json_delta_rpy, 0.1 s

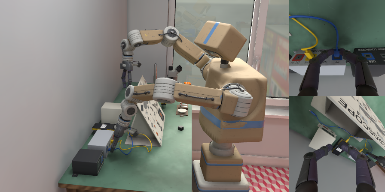R 508 -275 243, 4 11 -99, -45 89 8, 23, tips 0 -20 146, 0 19 147. L 554 96 43, 33 -7 -94, 15 99 -2, 8, tips 0 13 145, 0 -12 146. Base. Camera 413 1457 785, 0 -95 -33, -100 0 1

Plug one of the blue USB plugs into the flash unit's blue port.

{"right": {"position": {"x": -0.6, "y": 0.4, "z": -0.6}}, "left": {"position": {"x": 2.0, "y": -0.2, "z": 0.4}, "grip": 0.00}}
